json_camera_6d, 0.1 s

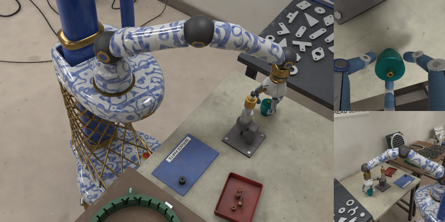R 386 -23 1517, -3 61 79, 3 -79 61, 57, tips 0 -36 147, 32 19 146, -32 18 146. Base. Camera 1213, 2 -62 -78
{"arm": {"position": [0.386, -0.023, 1.517], "rotation": [-0.999, -0.038, -0.003, 0.028, -0.788, 0.614], "gripper": 0.057, "thumb": [0.000, -0.036, 0.147], "index": [0.032, 0.019, 0.146], "middle": [-0.032, 0.018, 0.146]}, "base": [0.000, 0.000, 0.000]}

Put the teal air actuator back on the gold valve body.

{"arm": {"position": [0.386, -0.023, 1.517], "rotation": [-0.999, -0.039, -0.005, 0.027, -0.789, 0.614], "gripper": 0.049, "thumb": [0.000, -0.031, 0.147], "index": [0.028, 0.017, 0.146], "middle": [-0.028, 0.016, 0.146]}, "base": [0.000, 0.000, 0.000]}
